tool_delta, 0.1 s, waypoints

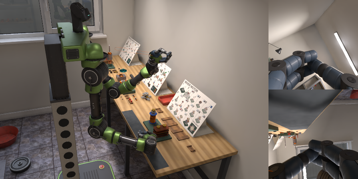R 76 1011 1263, -48 31 82, -86 1 -51, 0, tips 0 -1 143, 12 2 145, -12 2 145. L 208 421 1249, 51 -44 -74, -61 -79 5, 0, tips 0 0 143, 12 -3 145, -12 -2 145. Base. Camera 1074, 1 47 88, 100 -3 0

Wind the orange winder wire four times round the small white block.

R499501499500500500501t500517490i500485492m500485492 L500500500500500501501t500483490i500514493m500514493 B500500500
